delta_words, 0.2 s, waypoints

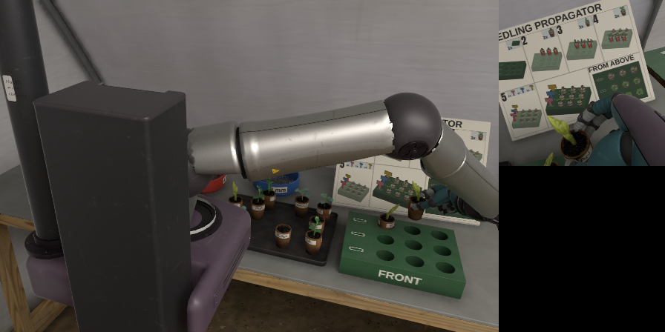R 444 527 897, -59 63 50, 64 -2 77, 33, tips 15 22 124, 24 71 125, 6 70 125, -10 43 56, -22 42 51. Base. Camera 662, 1 44 90, 100 -3 0

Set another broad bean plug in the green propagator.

R right 2 down 22 tipnear 1 cw 2 tipleft 1 close 15t502521494i499490498m500490496r500500500l501500500 B500500500
